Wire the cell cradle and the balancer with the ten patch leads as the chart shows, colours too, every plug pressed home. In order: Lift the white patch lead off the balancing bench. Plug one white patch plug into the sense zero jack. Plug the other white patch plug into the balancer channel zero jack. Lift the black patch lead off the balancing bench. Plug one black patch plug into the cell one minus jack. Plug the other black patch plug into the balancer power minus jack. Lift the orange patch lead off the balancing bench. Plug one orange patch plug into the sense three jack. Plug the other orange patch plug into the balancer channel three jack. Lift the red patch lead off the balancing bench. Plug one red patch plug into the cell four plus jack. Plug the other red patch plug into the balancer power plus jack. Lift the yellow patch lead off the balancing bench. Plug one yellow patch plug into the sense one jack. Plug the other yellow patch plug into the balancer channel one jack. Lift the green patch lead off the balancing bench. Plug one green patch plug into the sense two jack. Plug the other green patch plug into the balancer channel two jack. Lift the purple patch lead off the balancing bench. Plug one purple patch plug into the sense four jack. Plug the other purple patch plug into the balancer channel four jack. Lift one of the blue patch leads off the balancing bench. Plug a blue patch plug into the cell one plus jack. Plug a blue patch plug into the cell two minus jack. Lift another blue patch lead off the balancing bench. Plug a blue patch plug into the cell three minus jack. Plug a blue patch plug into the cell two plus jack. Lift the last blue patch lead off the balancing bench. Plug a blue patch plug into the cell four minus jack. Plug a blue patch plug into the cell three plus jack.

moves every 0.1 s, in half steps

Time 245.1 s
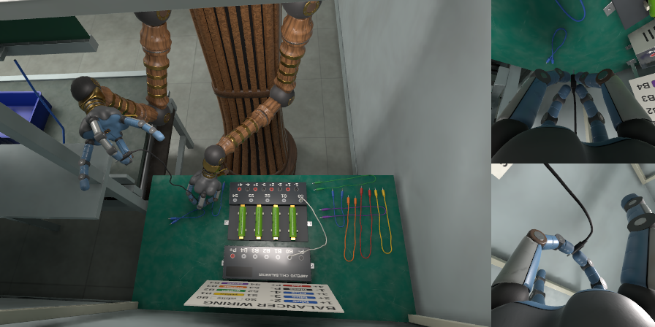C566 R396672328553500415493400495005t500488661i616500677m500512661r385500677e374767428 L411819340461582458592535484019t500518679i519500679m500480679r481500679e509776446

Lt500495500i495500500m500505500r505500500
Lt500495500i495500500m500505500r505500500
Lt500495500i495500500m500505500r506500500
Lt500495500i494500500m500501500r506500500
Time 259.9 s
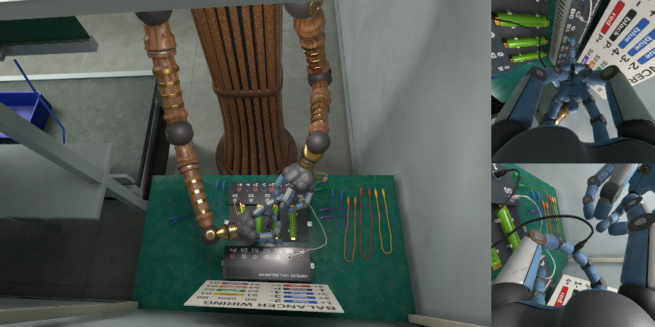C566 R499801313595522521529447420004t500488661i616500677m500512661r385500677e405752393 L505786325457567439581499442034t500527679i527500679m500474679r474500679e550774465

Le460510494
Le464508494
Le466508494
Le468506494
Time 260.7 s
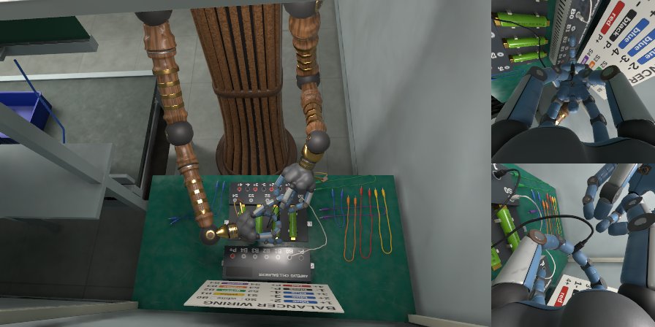C566 R499801313595522521529447420004t500488661i616500677m500512661r385500677e405752393 L505786325457567439581499442034t500527679i527500679m500474679r474500679e538776465

Le486502493
hold
hold
L498500500
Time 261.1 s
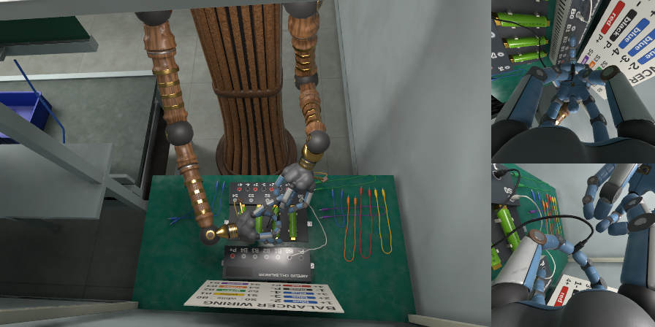C566 R499801313595522521529447420004t500488661i616500677m500512661r385500677e405752393 L505786325457567439581499442034t500527679i527500679m500474679r474500679e536776465

L491510490500500498500
L483522481500498496500
L477528477502496494500
L475528477
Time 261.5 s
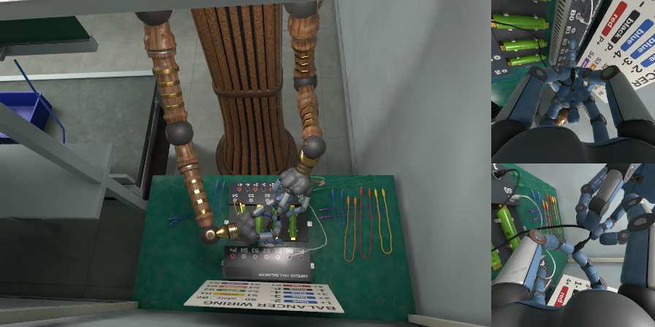C566 R499801313595522521529447420004t500488661i616500677m500512661r385500677e405752393 L502791321460569439582497443034t500527679i527500679m500474679r474500679e534777462

L481522479500498496500
L489518485
L491516488
L491512490m500499500
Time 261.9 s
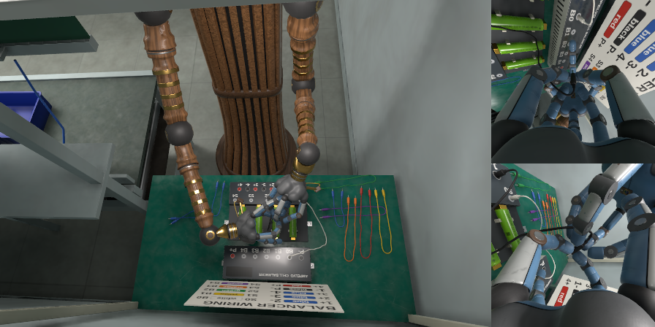C566 R499801313595521521529447420004t500488661i616500677m500512661r385500677e405752393 L499796316461569439582496443034t500527679i527500679m500473679r474500679e532777459

L494506494
L496500500
hold
Lt500496500i497500500m500503500r503500500
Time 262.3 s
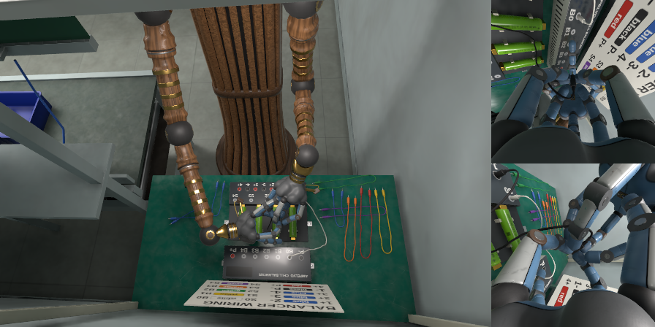C566 R499801313595522521529447420004t500488661i616500677m500512661r385500677e405752393 L498797315462569439582496444035t500527679i527500679m500473679r474500679e532777459

Lt500494500i495500500m500505500r505500500
Lt500494500i494500500m500505500r505500500
Lt500494500i494500500m500505500r506500500
Lt500494500i494500500m500505500r506500500
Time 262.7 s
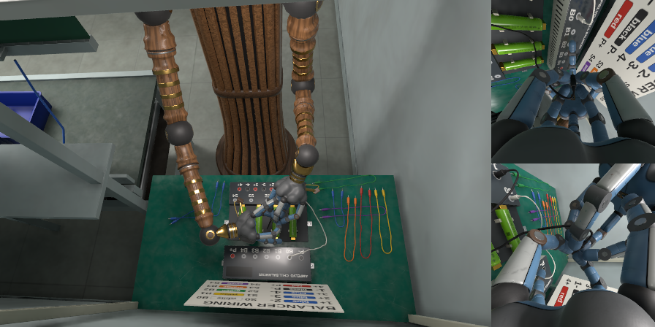C566 R499801313595522521529447420004t500488661i616500677m500512661r385500677e405752393 L498797315462569439582496444023t500520679i521500679m500478679r479500679e532777459

Lt500494500i494500500m500505500r506500500
Lt500494499i494500499m500506499r506500499
Lt500493499i499500499m500506499r506500499
Lt500498499m500506499r502500499
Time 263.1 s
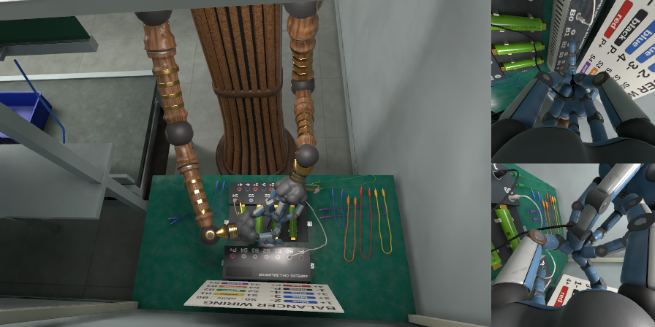C566 R498801313595522521529447420004t500488661i616500677m500512661r385500677e405752393 L498796316462569439582496444012t500514680i518500680m500482679r484499680e532777459

Lt500498499i496500498m500502499r503501499
Lt500493496i489500496m500508495r509501495
Lt500488493i483499492m500514491r516501491
Lt500486492i481498490m501517490r519501489
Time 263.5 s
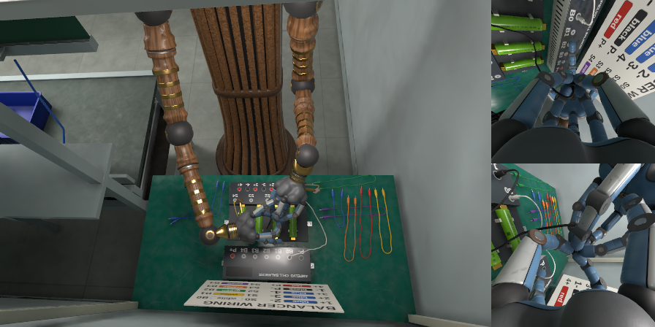C566 R498801313595522521529447420004t500488661i616500677m500512661r385500677e405752393 L498796316462569439583496444009t500513679i514502679m500485678r486499679e532777459

Li484497490
Li485497491
Lm500515491
Li485496491r516502490
Rt500508494m500487490 Lt500485491i482496489m500518489r519502488
Rt500503498m500495497 Lt500483489i479496486m500521486r522502485
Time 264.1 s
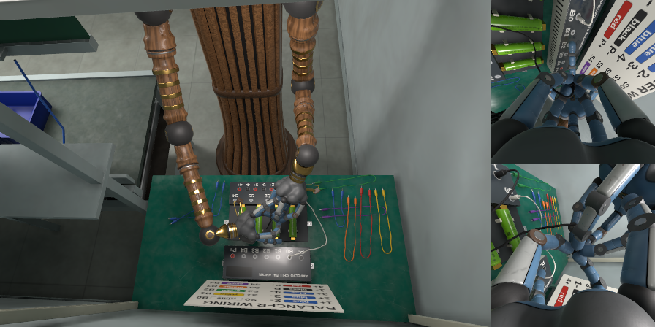C566 R498801313595522521529447420004t500488661i616500677m500512661r385500677e405752393 L498796315462569439583496444008t500513679i514502678m500486678r487499678e532777459

Rt500499500m500501500 Lt500482489i478496486m500522486r523502485
Rt500499500
Rt500498500m500502500 Lm499521487
Rt500498500m500503500
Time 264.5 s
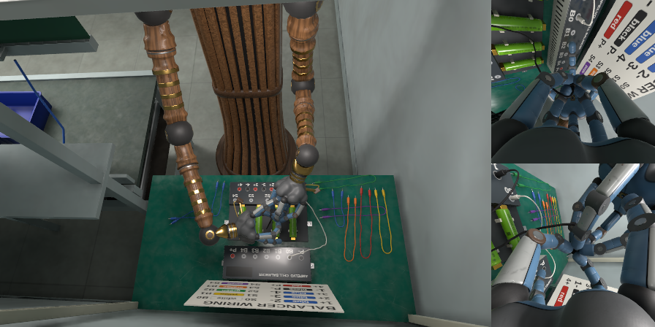C566 R498801313595521521529447420007t500486661i616500677m500513661r385500677e404752393 L498797315462569439583496444006t500512678i513502678m500486677r487500678e532777459

Rt500495500i506500498m500506500r494500497 Li479495486r522502485
Rt500493502i517500491m501508502r482500491
Rt500492503i520500488m501508503r480500488
Rt500493503i516500489m501507503r481500488
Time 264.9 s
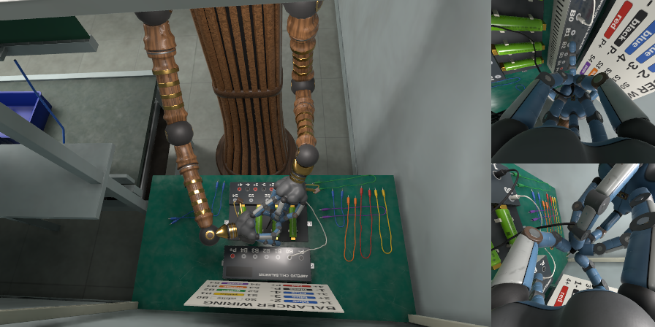C566 R498801312595522521529447420019t500480662i627500671m500518661r370500670e405752393 L498797316462569439583496444006t500512678i513501678m500486677r488500678e532777459

R500498504t500498501i507500495m500506503r486500490
R488494501t500502500i516500489m499506504r490500492
R476490497i518500487
R470486498i517500486m500501502r497500497
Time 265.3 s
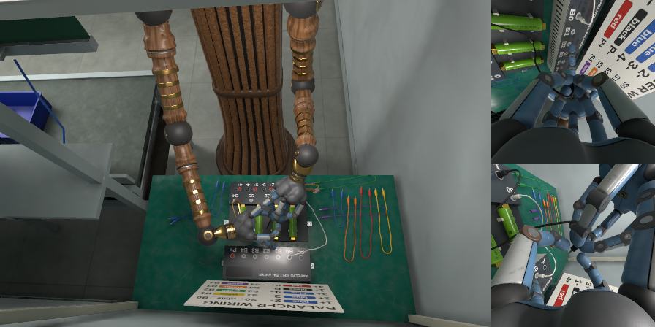C566 R496801312595522521529447420025t500479663i637499665m500524664r358500661e403752393 L498796316462569439583496444006t500511678i513501678m500486677r488500678e532777459

R466482496i513501488m500497500r495500496
R456472492m500496499
R445456491i502500498r497500497
R433444490i501500499
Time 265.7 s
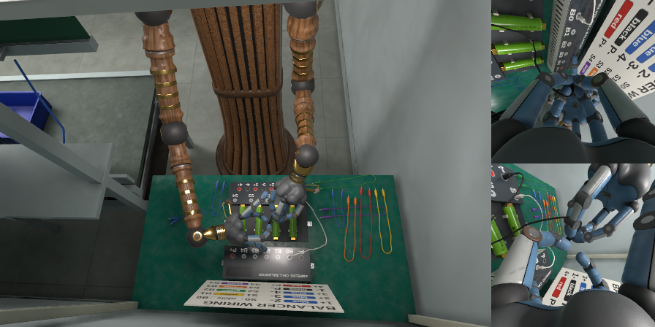C566 R486795310595522520529447420022t500480663i645500658m500521664r354500657e398753395 L498797315461569439582496443006t500511678i513501678m500486677r488500678e532777459

R429440488m500499499e460490492 L500500500
R439448489i503500497e465486486 L505502490506504496500
R454460492e479488485 L513506477512508493500t500483489i479495487r522503486
R476480497500498498500 L522510465515512489500
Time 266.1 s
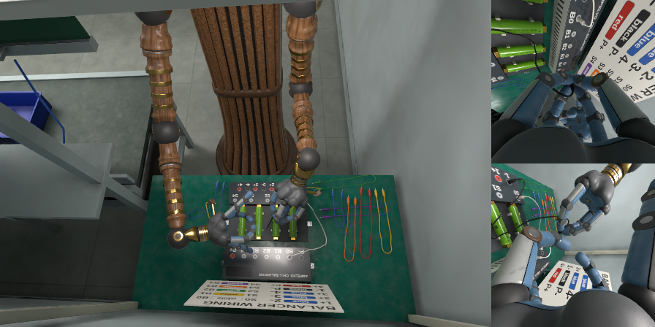C566 R473784307595522520529447420021t500480663i644500660m500520663r354500657e391752395 L499798313461573443581496441006t500511678i513501678m500486677r488500678e528777453

L528512456521516485500
L532512452523518483500
L531512450525520483500
L529512450525518483500
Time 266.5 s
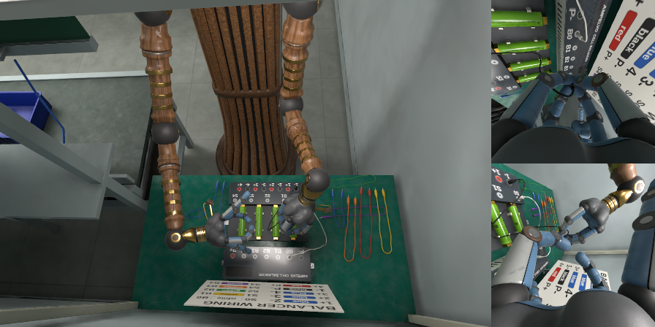C566 R472783307595521521529447420021t500480663i644500660m500520663r354500657e390752395 L506802303463585462571499429006t500511678i513500678m500486677r488500678e515773428

L529512450525518481500
L531512450525518481500
L529512450523518481500
R500498502 L529514450523518481500
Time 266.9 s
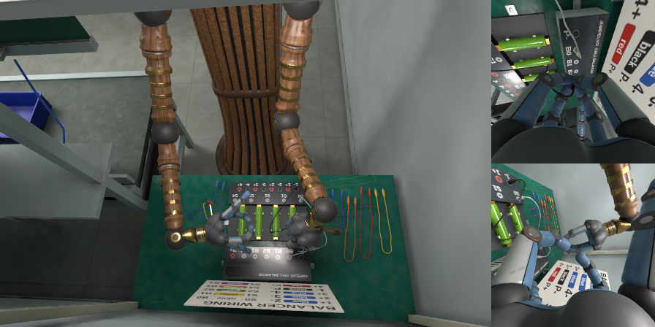C566 R472783307595521521529447420021t500480663i644500660m500520663r354500657e390752395 L513806291471594483560504420006t500511678i513500678m499486677r487500678e510762403

L529516450523518483500
L528528454521516483500
L524544465515514485500
L515560481507508490500i480497488r522501486
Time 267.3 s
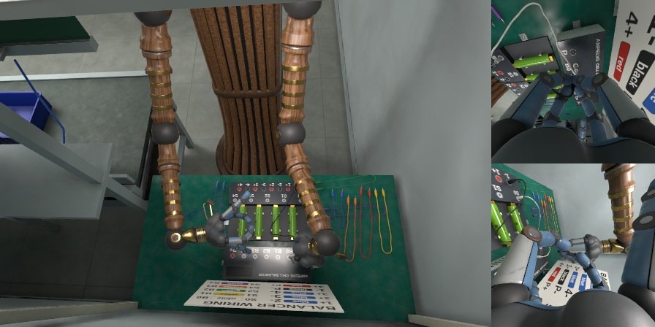C566 R472783307595521521529447420021t500480663i644500660m500520663r354500657e390752395 L519813282481598503550512414006t500511678i513500678m499486677r487500678e513748383

L506568494502502494500
L500564502e503490488
L498550504
L496526504
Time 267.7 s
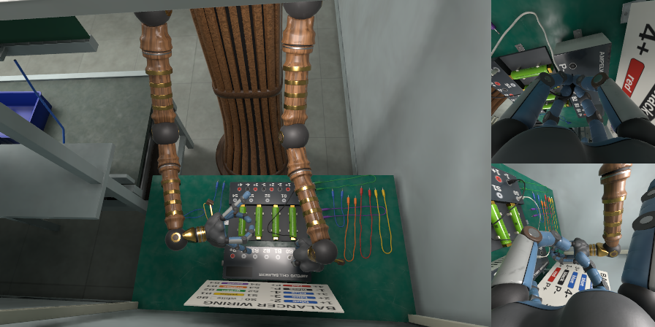C566 R472783307595521521529447420021t500480663i644500660m500520663r354500657e390752395 L520827280483598505549513414006t500511678i513500678m499486677r487500678e515746380

L498508504t500484490i477500485m501522486r523500485
hold
hold
L500498502500500500500
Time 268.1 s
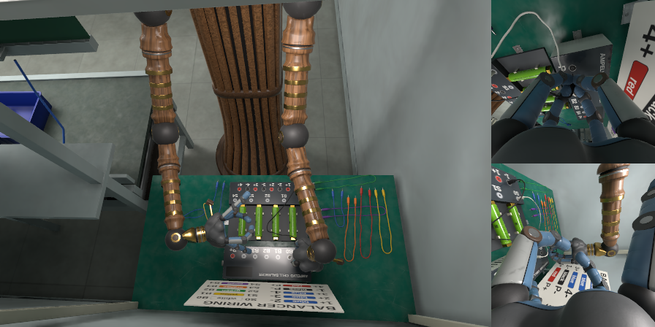C566 R472783307595521521529447420021t500480663i644500660m500520663r354500657e390752395 L520828280483599504549512414006t500511678i513501678m500486677r487500678e515747381

hold
R500498504
L498498504
hold
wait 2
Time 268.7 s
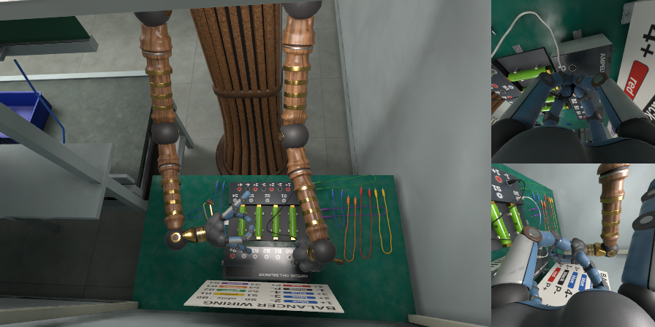C566 R472783307595521521529447420021t500480663i644500660m500520663r354500657e390752395 L520828281483599504549512414006t500511678i513501678m500486677r487500678e515747381

L500504502498500498500
L500510502498500496500
L498512504498500496500
L498510504498500496500
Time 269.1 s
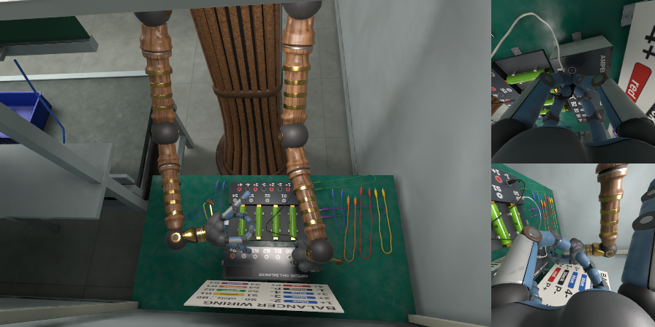C566 R472783307595521521529447420021t500480663i644500660m500520663r354500657e390752395 L520831280486599503549510413006t500511678i513501678m500486677r487500678e515747381

L500506504
hold
hold
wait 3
L500498506
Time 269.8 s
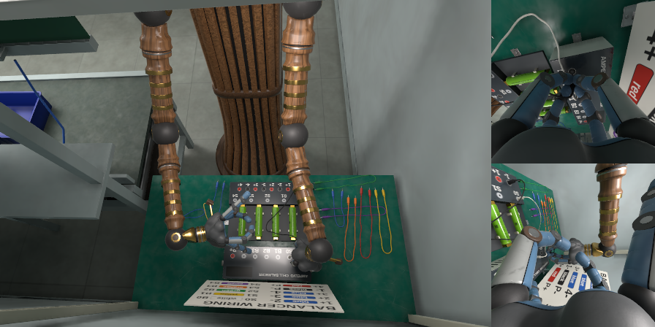C566 R472783307595521521529447420021t500480663i644500660m500520663r354500657e390752395 L520831280486599503549509413006t500511678i513501678m500486677r487500678e515748382

hold
hold
hold
L498502502
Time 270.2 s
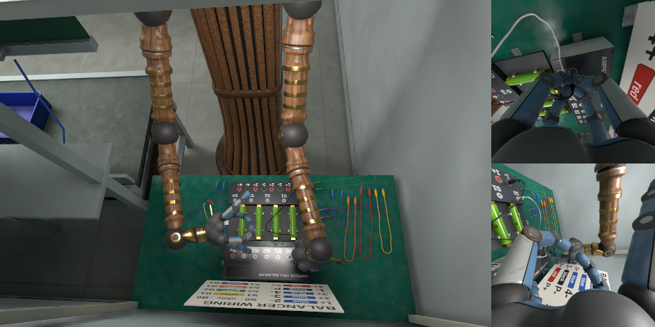C566 R472783307595521521529447420021t500480663i644500660m500520663r354500657e390752395 L520832281486599503549509413006t500511678i513501678m500486677r487500678e515748382

L498508502
L500510502
L500508502
L500506502
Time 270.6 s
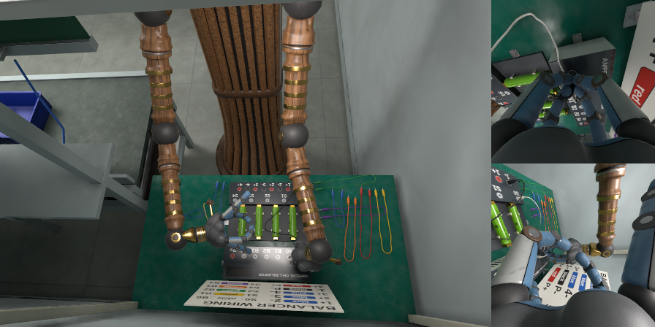C566 R472783307595521521529447420021t500480663i644500660m500520663r354500657e390752395 L520834280486599503549509413006t500511678i513501678m500486677r487500678e515747382

L498504504
L498502504
hold
hold
L500506504t500481488i473499482m500526483r526500482
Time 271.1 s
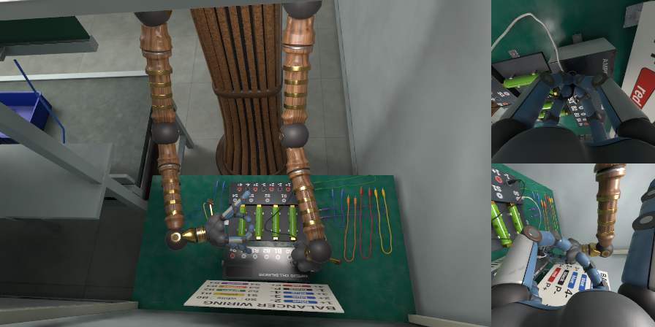C566 R472783307595521521529447420021t500480663i644500660m500520663r354500657e390752395 L520834280486599503549509413006t500511678i513501678m500486677r487500678e515747382

L500510504t500479486i470499479m500529480r529500479
L500512504i470499478r530500479
L500514504m501530479r530500478
L498516504
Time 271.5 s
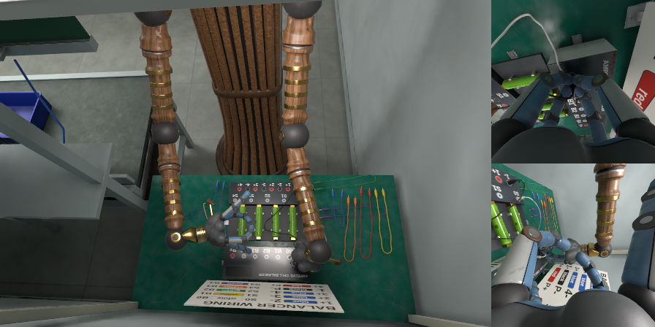C566 R472783307595521521529447420021t500480663i644500660m500520663r354500657e390752395 L520836280486599503549509413005t500511678i512501678m499486677r488500678e516747381

L498518504
hold
hold
hold
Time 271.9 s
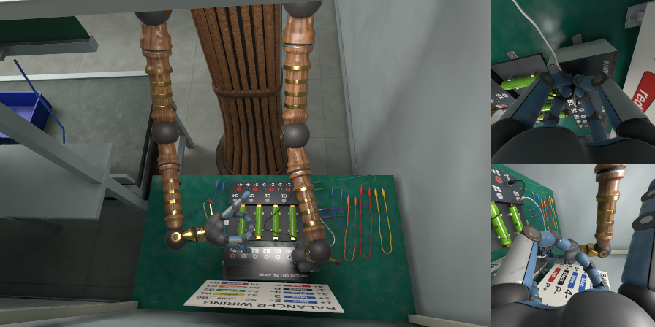C566 R472783307595521521529447420021t500480663i644500660m500520663r354500657e391752395 L520836280486599502549509413005t500511678i512501678m499486677r488500677e516746380

hold
hold
hold
hold
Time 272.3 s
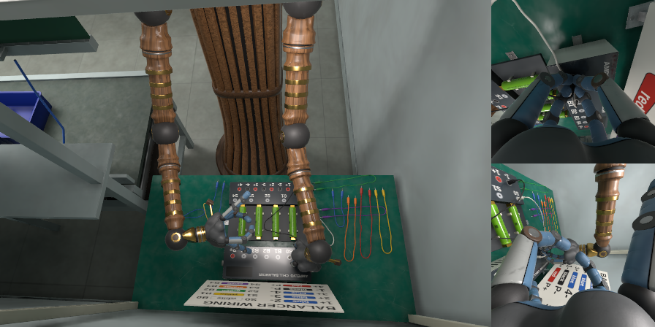C566 R472783307595521521529447420021t500480663i644500660m500520663r354500657e391752395 L520837280486599503549509413005t500511678i512501678m499486677r488500677e516746380

hold
R500498502 L498512504t500478485i468499477m501531478r532500477
L498514504t500477484i467499475m501532476r533500475
Lm501533476
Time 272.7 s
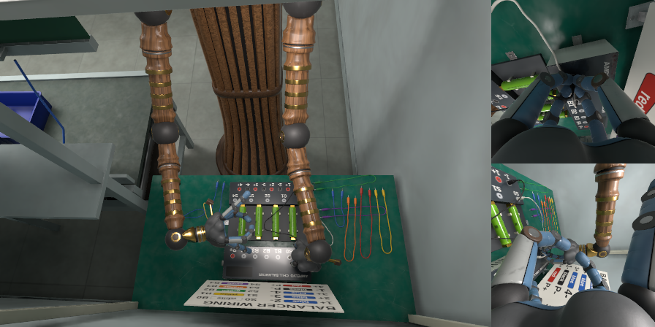C566 R472783307595521521529447420021t500480663i644500660m500520663r354500657e391752395 L520837280486599503549509413005t500511678i512501678m499486677r488500677e516746380

hold
hold
R496510506498502508500 Lt500480486i470499478m501529479r529500478
R489522515495504516500 Lt500494494i487499490m501514491r513500490
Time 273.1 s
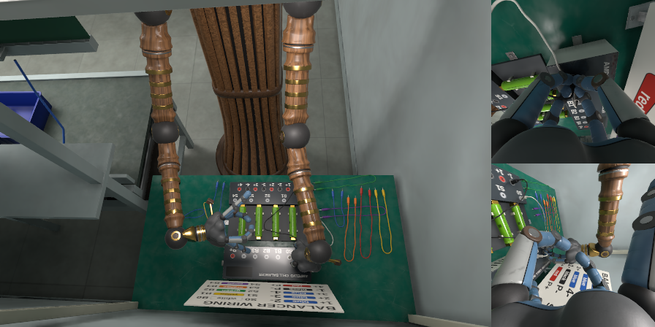C566 R472785308595526520531447421021t500480663i644500660m500520663r354500657e390753396 L520837280486599503549509413005t500511678i512500678m499486677r488500677e516746380

R481534521493506524500 L498508506t500510500i507500499m501494500r493500500
R473542523492508530500 L498504506t500515501i514500501m501487502r486500502
R467544524490508535500 L498496504t500516502i516499503m501485503r484499503
R461542526490508535500 L500488502t500506502i508499503m501490504r492500503
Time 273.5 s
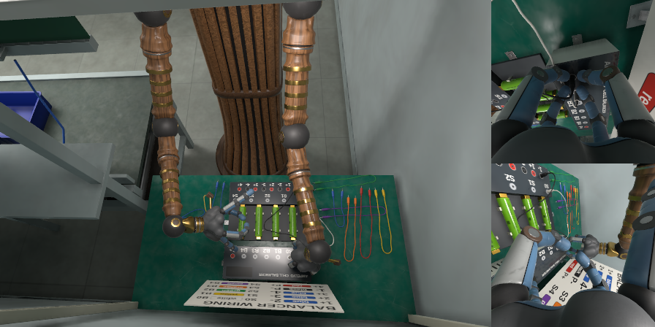C566 R465795312587548511538450422021t500480663i644500660m500520663r354500657e387760406 L520837280486599503549509413032t500527678i526500678m500475678r474500678e516747381

R455538526490508535500 L500484504t500504501i506499501m501489502r494500501
R451536525490508535500 L500478506i502500500m500491501
R447532523492508534500 L500466504m500492501
R441530521492508534500 L500452502t500502500i502500500m500495501r498500500
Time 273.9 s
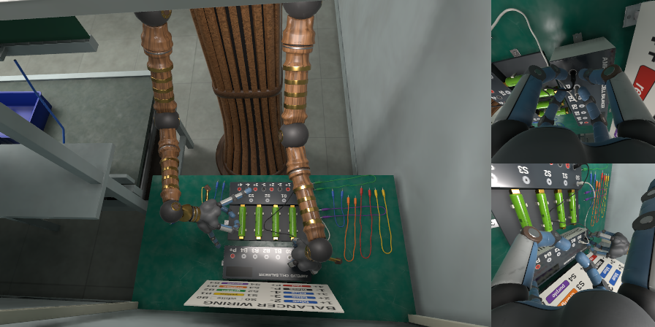C566 R453804317572570501545456422021t500480663i644500660m500520663r354500657e386765417 L520831281486599502549509413043t500529679i528500679m500466680r471500679e515748382

R437526521492506534500 L498434500m500501500
R433522522492506536500 L498420500m500504499e487490491
R429516522490508537500 L500408502m500505499e485486487
R427512524490508535500 L500402502
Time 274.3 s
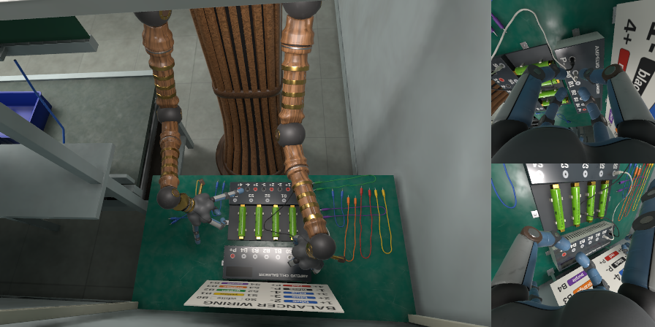C566 R436809321551586491551462423021t500480663i644500660m500520663r354500657e386769427 L520813281486599502549508413041t500530679i530500679m500469679r470500679e512749383

R425506524492508536500 L500416502
R421502524492508536500e499508526 L502438504
R419496524492508536500 L513470515498500498500
R417490524492508536500 L524496533492498494500
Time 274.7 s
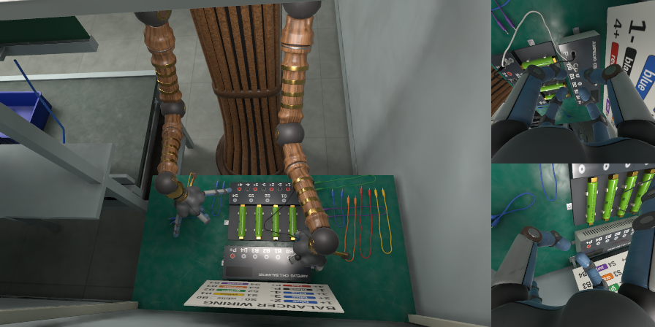C566 R418809325525595482554471421021t500480663i644500660m500520663r354500657e388773437 L522802283488599500550506413040t500530679i530500679m500470679r470500679e511749383

R417484526492508536500 L537510552484498493500
R421480526492506534500 L546510566480498491500
R435480523493506528500 L548508572478498491500
R451486519497506522500 L548506570480498491500
